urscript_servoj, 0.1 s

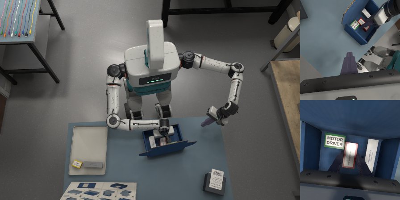R joints 81 14 -85 93 71 -90 78, 478 -10 25, 18 0 -98, 0 -100 0, 46. L joints 96 64 -82 97 115 -88 -4, 456 254 171, 0 -43 -91, -64 -70 32, 0. Torso joints 293. Base. Camera 814 -216 1654, -37 11 -92, 22 98 2
servoj([1.4064, 0.2519, -1.4916, 1.6213, 1.2427, -1.5780, 1.3532]) # right
rq_move(164) # right
servoj([1.6830, 1.1160, -1.4391, 1.6986, 2.0093, -1.5368, -0.0629]) # left
rq_move(255) # left
set_torso([0.293])
set_base([0.000, 0.000, 0.0000])

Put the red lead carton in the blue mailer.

servoj([1.3995, 0.2526, -1.4967, 1.6185, 1.2386, -1.5698, 1.3514]) # right
rq_move(134) # right
servoj([1.6833, 1.1136, -1.4391, 1.6946, 2.0100, -1.5387, -0.0636]) # left
set_base([0.000, 0.000, 0.0001])
